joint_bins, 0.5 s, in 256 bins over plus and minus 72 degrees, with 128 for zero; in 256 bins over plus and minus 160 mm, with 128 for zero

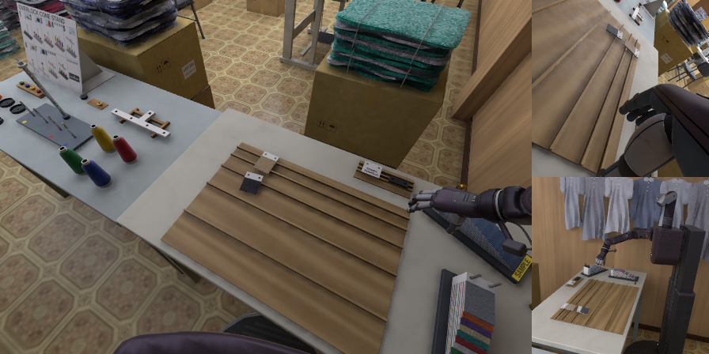R joints 62 71 -82 91 113 -47 -64, 464 -291 917, 7 -2 -100, 39 92 1, 77, tips 13 -6 104, 17 85 105, 3 84 105, -11 85 102, -24 84 88. Torso joints 725. Base. Head 15 54. Camera 120 15 1437, 56 16 -81, 26 -96 0

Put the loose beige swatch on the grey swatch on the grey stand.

128 128 128 128 128 128 128 245 128 128 128 128 128 128 128 128 128 128 128 128 128 128 128 128 130 127 153 128 128
